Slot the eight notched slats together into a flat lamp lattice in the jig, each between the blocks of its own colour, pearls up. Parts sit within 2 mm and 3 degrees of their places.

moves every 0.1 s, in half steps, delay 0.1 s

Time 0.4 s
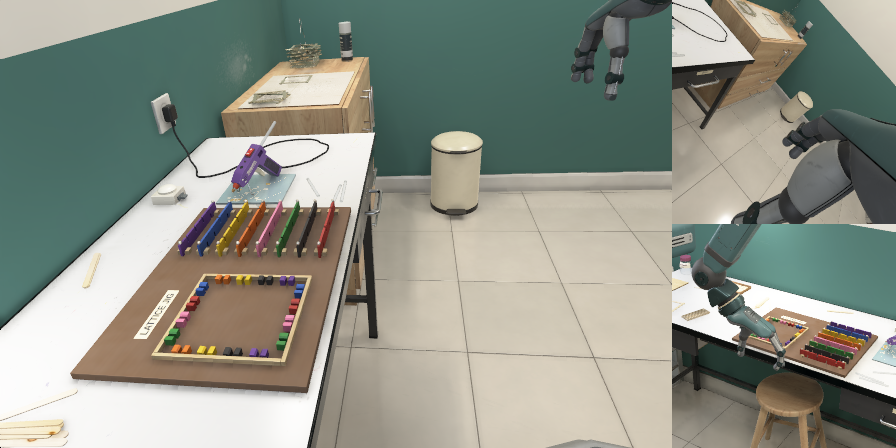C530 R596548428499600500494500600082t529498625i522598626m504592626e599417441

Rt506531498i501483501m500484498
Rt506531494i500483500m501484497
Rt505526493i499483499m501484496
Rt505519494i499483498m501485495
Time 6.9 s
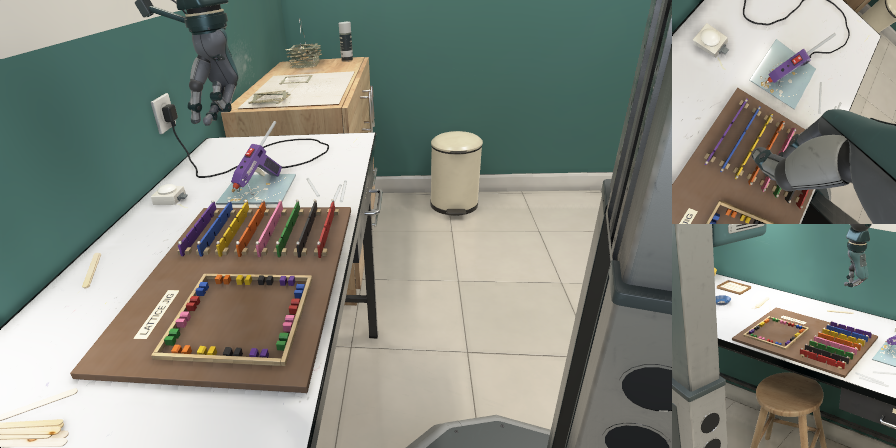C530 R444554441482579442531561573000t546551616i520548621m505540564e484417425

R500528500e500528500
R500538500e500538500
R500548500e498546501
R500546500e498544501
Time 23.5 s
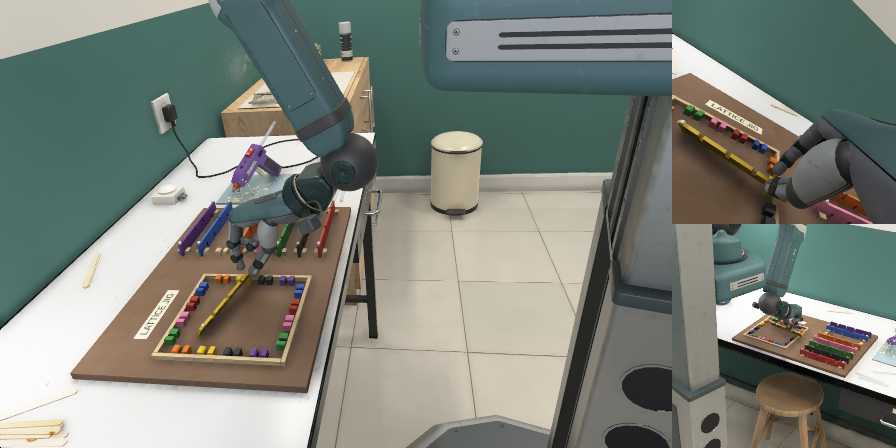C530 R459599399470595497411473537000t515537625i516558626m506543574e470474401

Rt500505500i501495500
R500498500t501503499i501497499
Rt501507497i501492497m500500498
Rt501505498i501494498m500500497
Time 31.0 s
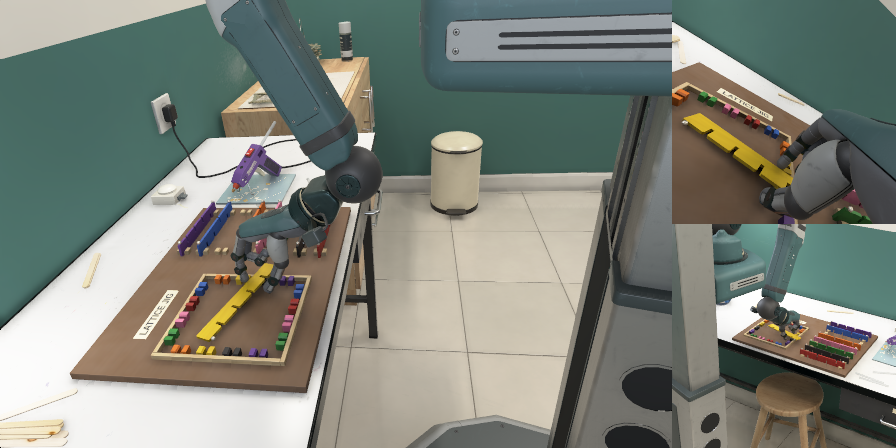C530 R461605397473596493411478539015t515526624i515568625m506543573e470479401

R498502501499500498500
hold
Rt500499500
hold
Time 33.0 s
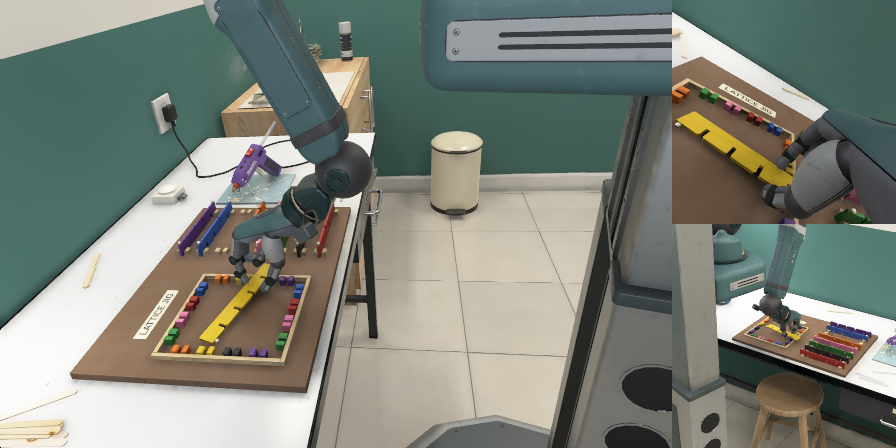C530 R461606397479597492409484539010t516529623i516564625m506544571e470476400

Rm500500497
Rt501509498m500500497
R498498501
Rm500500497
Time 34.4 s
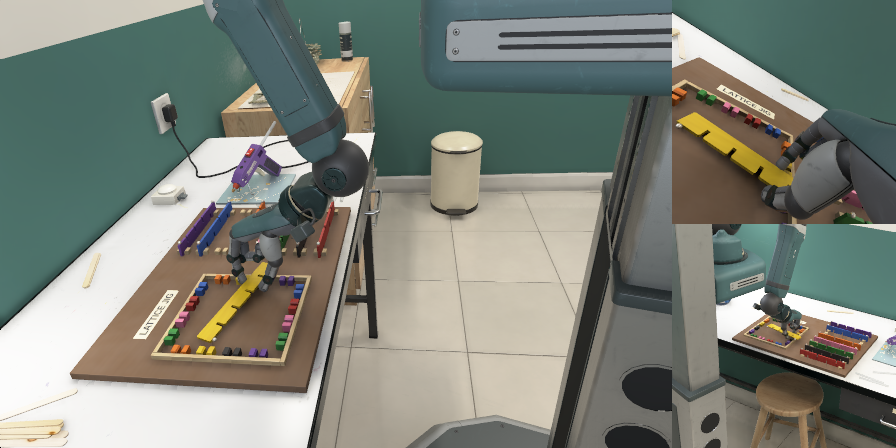C530 R460605397479597492409484539012t515528624i516566625m506544564e470476401

hold
hold
Rt500498500i500501500m500500504
Rm500500506
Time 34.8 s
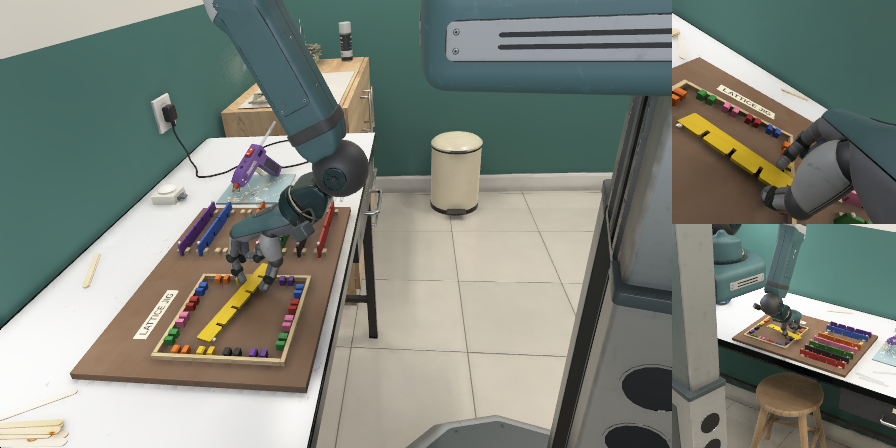C530 R460605397479597492409484539013t515528624i516566625m506544564e470476401

R500494500i499502501m500499507
R500490500t500498501m500500503
R500486500m500500502
R501488502m500500502
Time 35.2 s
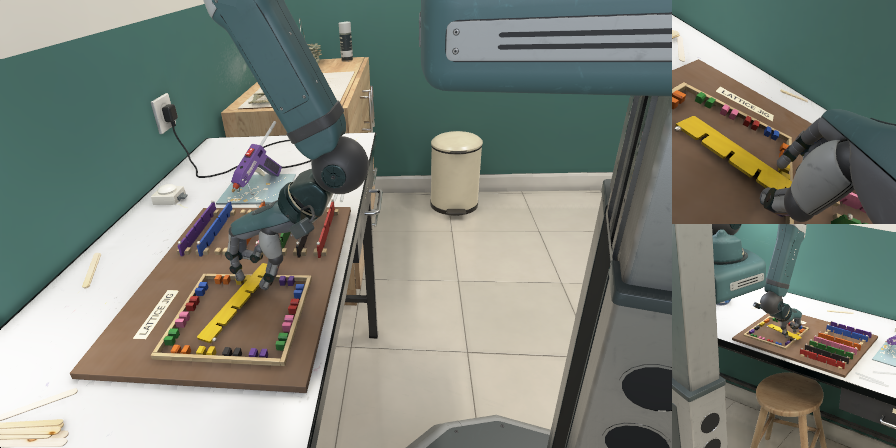C530 R460604397479597492409484539016t515525624i515569626m506543570e470475401

hold
Rm500500502
Rm500500502
hold
R499500496498500501500t501504499i501496499m500501501
R497500487495502504500t501508498i501492498m500501499
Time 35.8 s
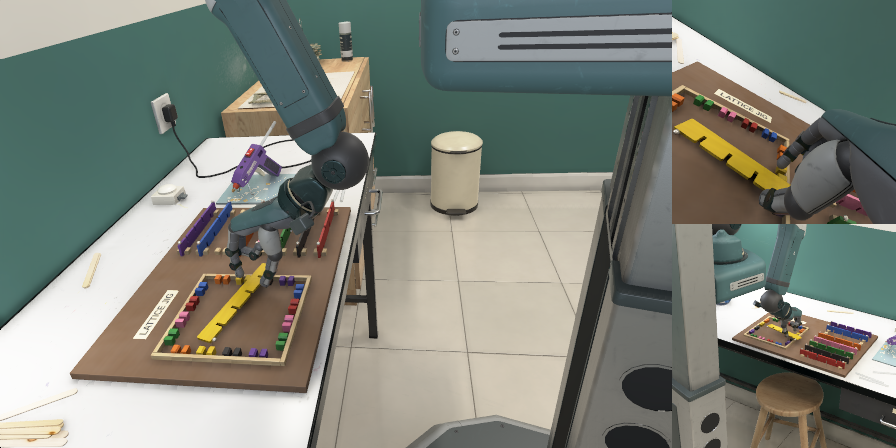C530 R460603398479598492409484539017t515524625i515569626m507543573e470473401

R495500481494502505500t500503499i500497499m500501501
R494502477492502506500t500504499i500496499m500500499
R494504477492502506500t501506499i501494499m500500497
R495506481494500505500t501507498i501493498
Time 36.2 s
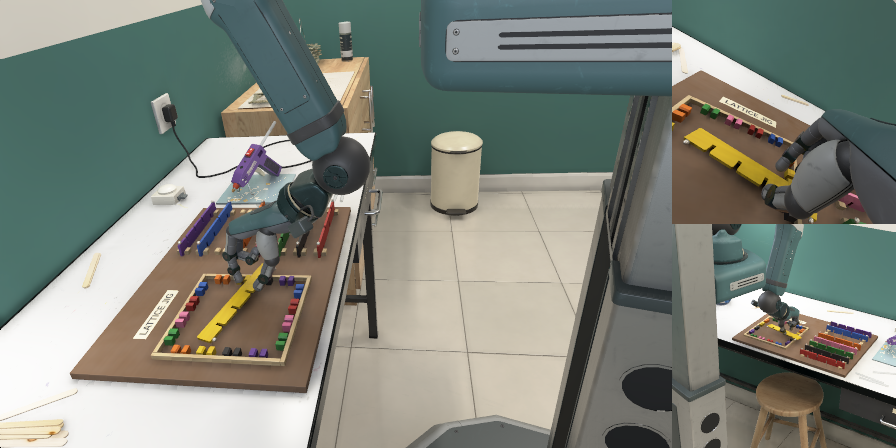C530 R459603394476596488411483541009t515530623i515564624m507544573e469475398

R496506485495500504500t501506499i501494499m500500497
R496506493t499496501i499504501m500500503
R499506498t499498501i499502501m500500503
Rt499493502i499507502m500499503
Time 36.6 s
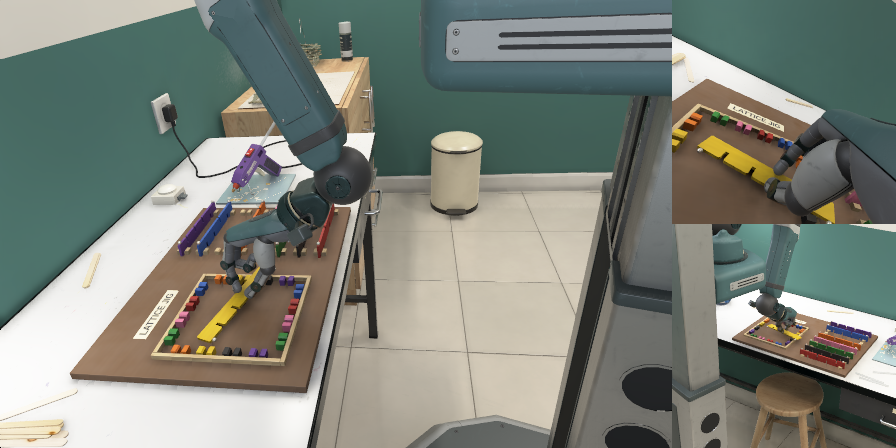C530 R458604391473595485411481542000t516535622i516558623m507543570e469477395

Rm499500502
hold
hold
Rt500498500i499503500
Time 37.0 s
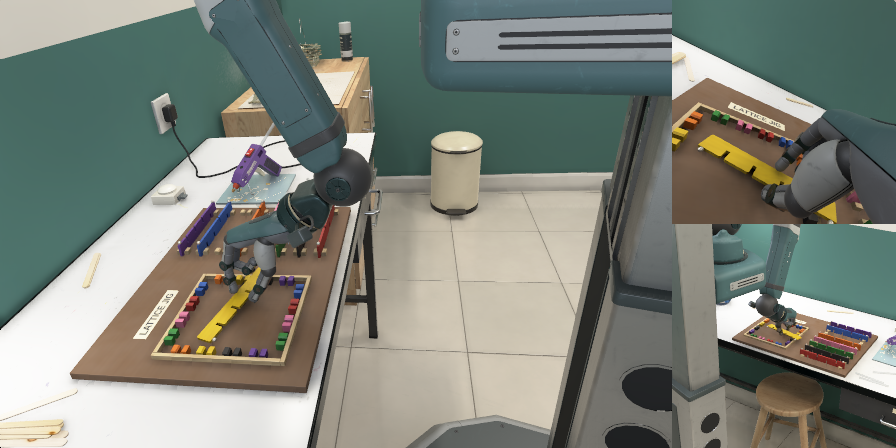C530 R458605391473595485411481542010t515529624i516565625m506543574e469478395

R500498500t500498500
hold
Ri500501500
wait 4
R502500499
R503502497
R503504497499500498500
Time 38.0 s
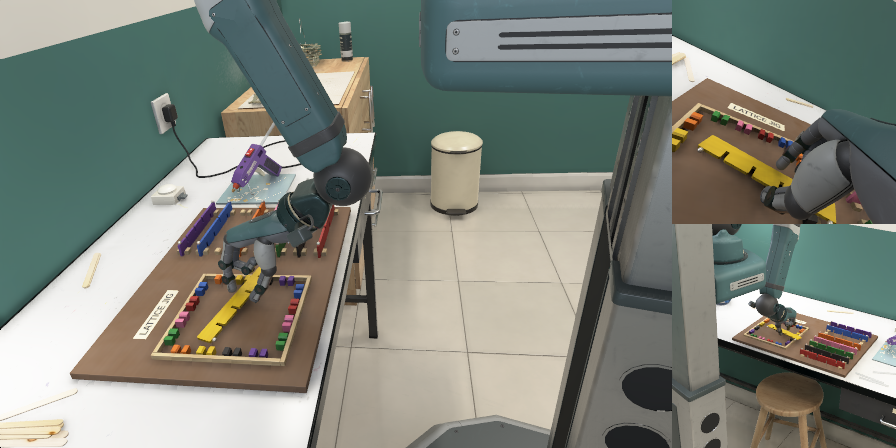C530 R458604391473595485411481542013t515527624i515567625m506543574e469477395

R500504500
hold
R498502501
hold
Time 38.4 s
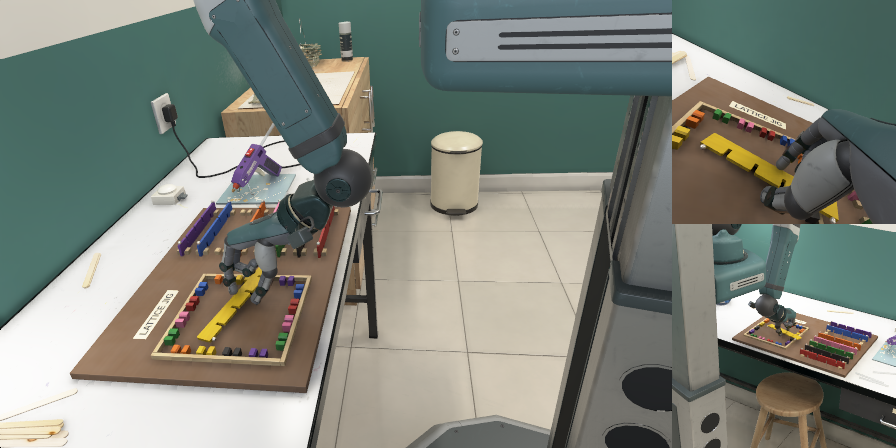C530 R458605390474595484411482542013t515527624i515567625m506543574e469478395

hold
hold
R500500500499500498500
R500502500499500496500
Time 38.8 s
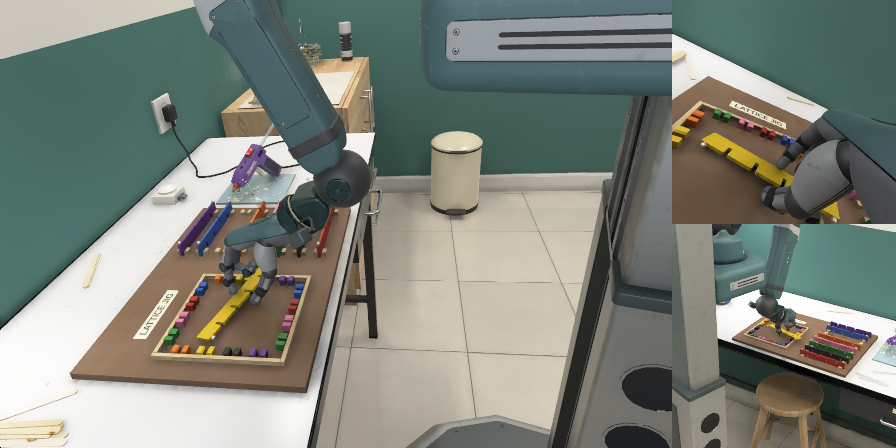C530 R458605390474595484411482542013t515527624i515567625m506543574e469478395

R500502500498500494500
R498502501498500494500
hold
hold
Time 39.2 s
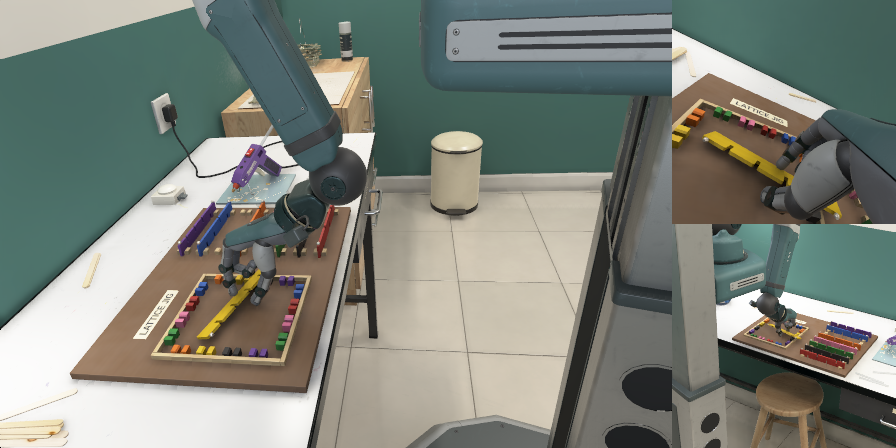C530 R458606390477596483411486543013t515527624i515567625m506543574e469476395

R500500500500500500500
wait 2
R498500501500500503500t500504499i500496499m500500499
R497500503502500506500t501508498i501492498m500500497
R497500503502500506500t501507499i501494499
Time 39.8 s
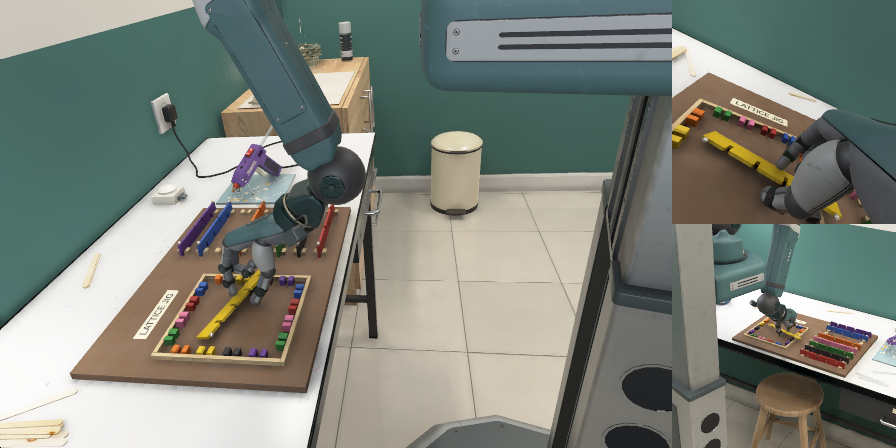C530 R457606390477596483411486543012t515528624i515566625m506543574e469477395

R498502501501500504500m500500497
Ri500498500m500500497
Rm500500497
Rt499499500i499500500m500500497
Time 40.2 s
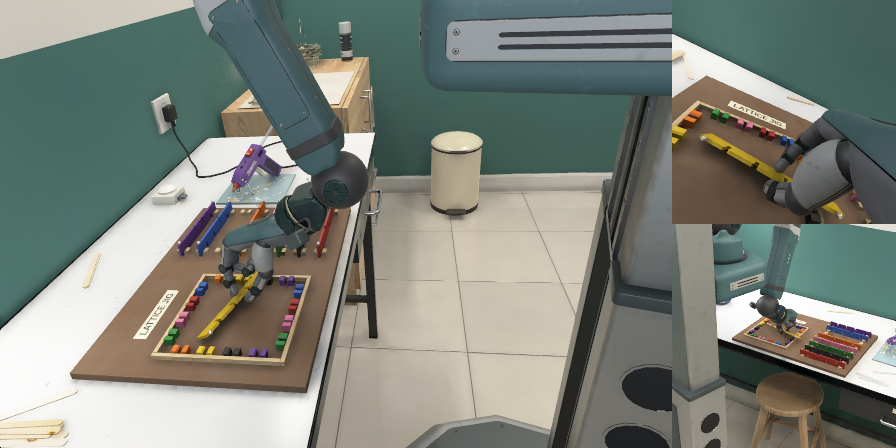C530 R457606391473595484411482542003t516534623i516561624m506543571e469478395

hold
hold
R498500501t500501500
hold
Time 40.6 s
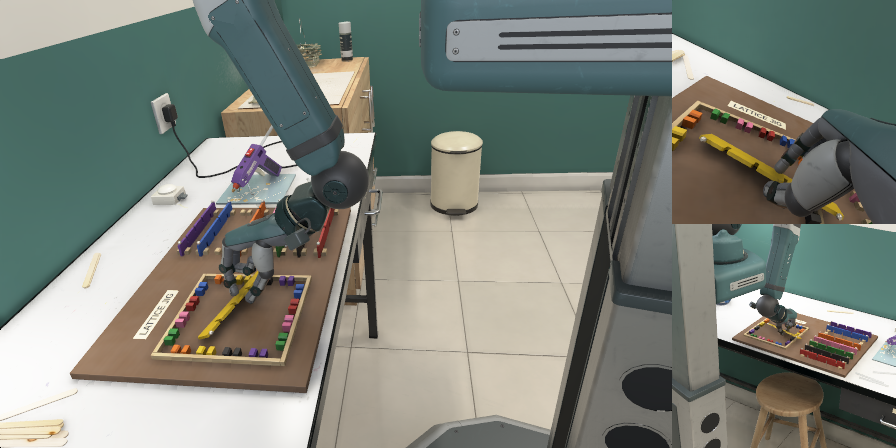C530 R457606391473595484411482542004t515533623i516561624m506544568e469478395

R497500503
hold
R497498503m500500501
hold
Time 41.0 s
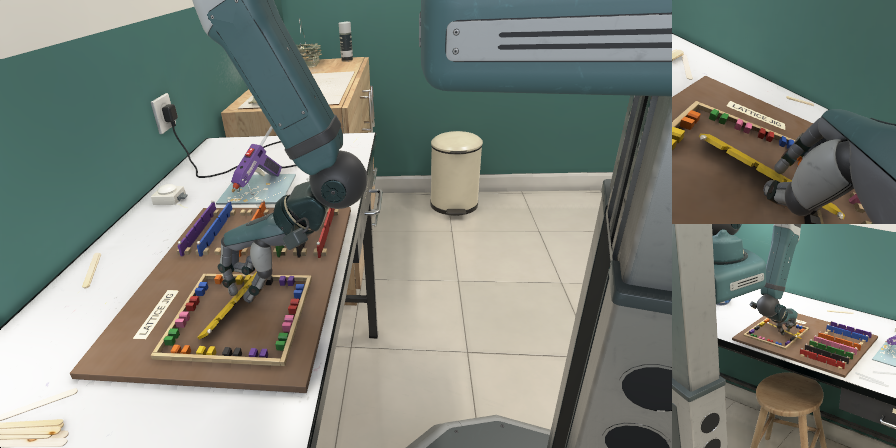C530 R456606391473595484411482543003t515534623i516561624m506544568e469478395

R498498501
R497500503
R497500503500500500500t500501501i500499501m500500506
R498498501
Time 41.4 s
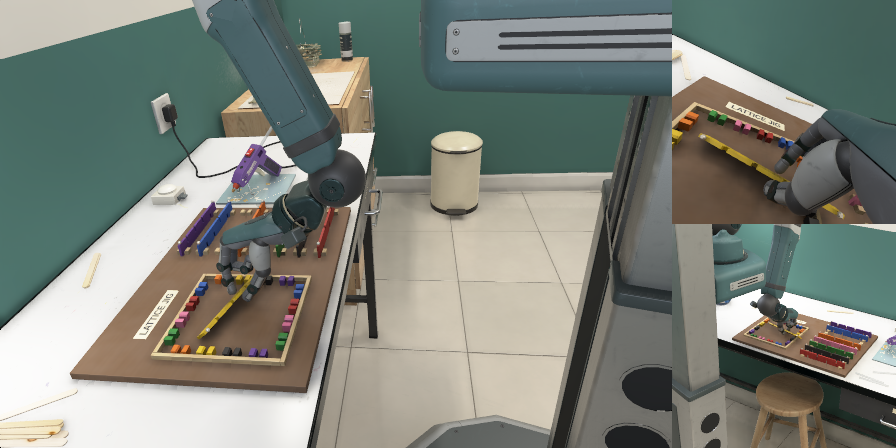C530 R456605391473595485411482543003t515534623i516561624m506543568e469477396

R497498500t500502501
R496498501t500503500i500496500
Rt500504500
Rt500504500i501496500
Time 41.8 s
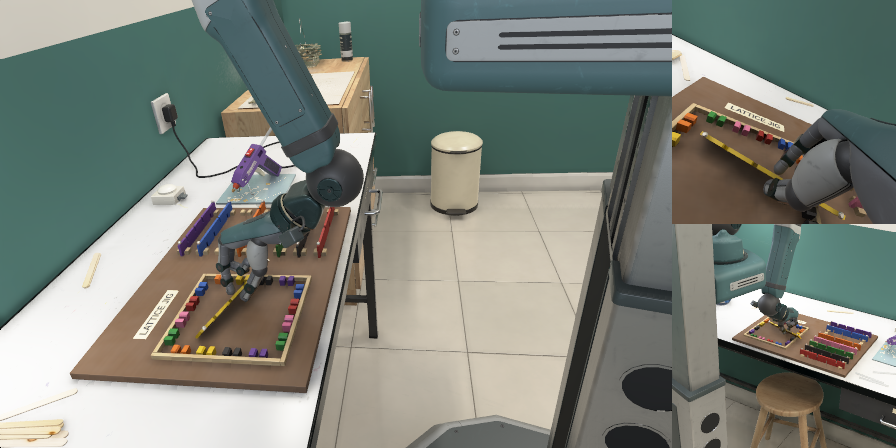C530 R455605392473595485411482543001t515536624i516559625m506543574e469477396

Rt500504500i501496500
Rt500504500i501496500
Rt500501500i500499500
R498500501t500504498i500495498m500500498
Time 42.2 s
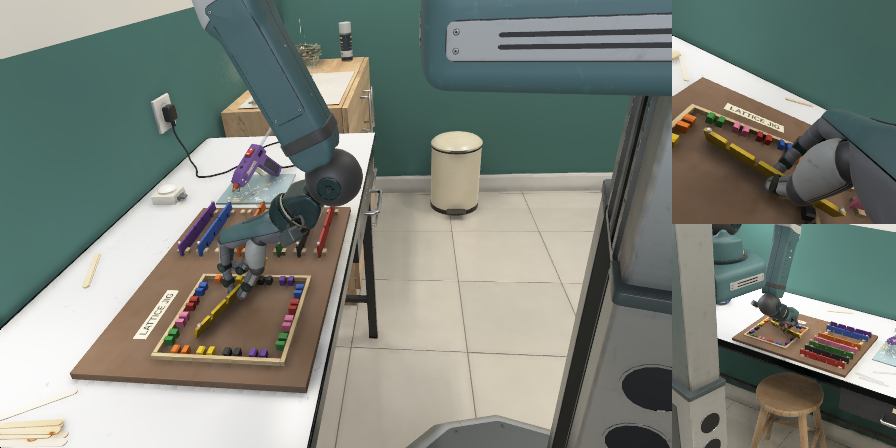C530 R455605392473595485411482543000t516539625i516556626m506543574e469477396

R497500503t500505497i500494497m500500497
R497498503t500507498i501492498
Rm500500497
R498496501m500500497
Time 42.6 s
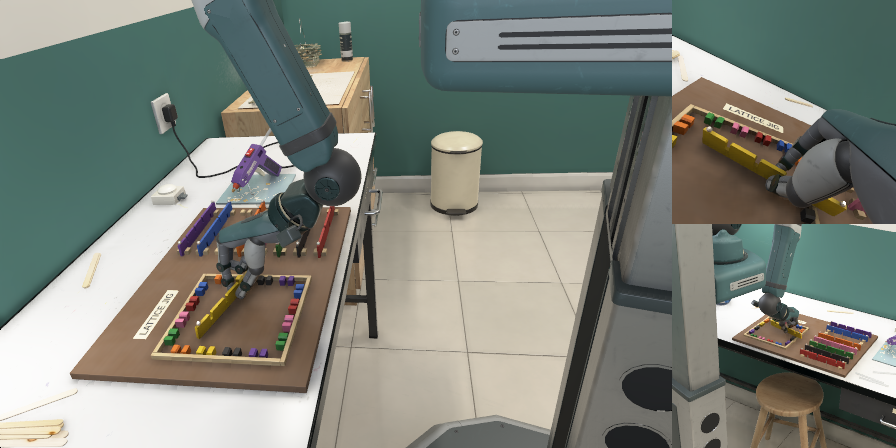C530 R454605392473595485411482543000t515540624i516555625m506544572e469476396

R497496500m500500497
R498496501m500500497
R498494501
R498492501500500500500m500500497
